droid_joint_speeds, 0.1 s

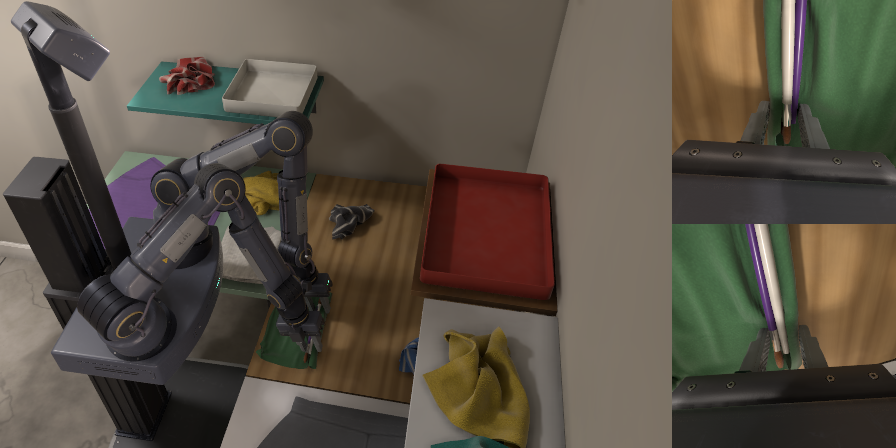R joints -57 81 -38 105 -102 -13 60, 431 0 769, 25 -1 -97, 97 -5 25, 34. L joints -4 61 0 116 -118 23 26, 431 129 770, 25 -1 -97, -97 6 -25, 34. Torso joints 568. Base. Camera 681 -927 2154, -13 70 -70, 99 16 -2

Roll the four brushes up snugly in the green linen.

[0.22, -0.16, 0.37, 0.08, 0.17, 0.49, -0.34, 0.72, 0.19, 0.03, 0.18, 0.10, -0.40, 0.24, 0.28, 0.72, 0.004, 0.000, 0.000, 0.00]
